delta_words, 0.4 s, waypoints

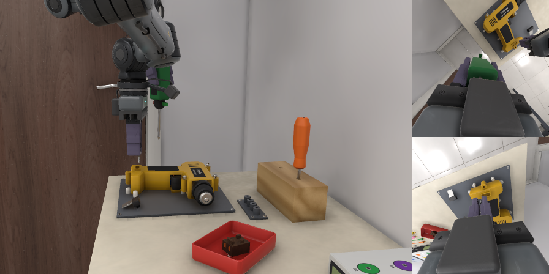R -156 199 852, 0 100 0, -3 0 100, 8. L -118 57 1046, 24 95 -22, -64 -1 -77, 46. Base. Camera 297, 0 19 98, 100 -2 0

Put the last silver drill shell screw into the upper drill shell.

R left 25 down 9 away 11 ccw 8 close 8 L up 1 tipaway 0 close 9 B500500500
